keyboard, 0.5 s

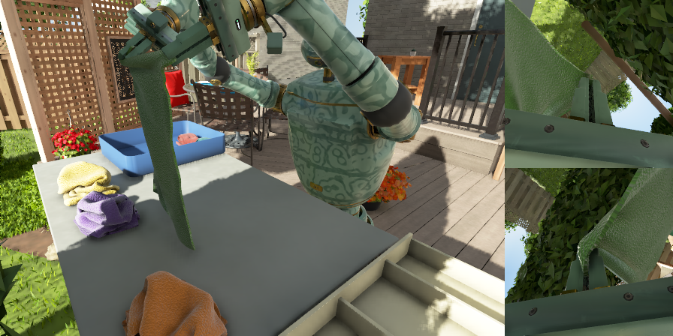R -257 24 638, -39 48 -79, 78 63 0, 3. L -121 15 480, -80 50 -32, -21 -74 -63, 3. Base. Camera 1232, 0 39 92, 100 -1 0

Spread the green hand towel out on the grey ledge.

R> d14 f26 w9 i1 q1 x3 L> d13 f26 w11 i1 l2 x1
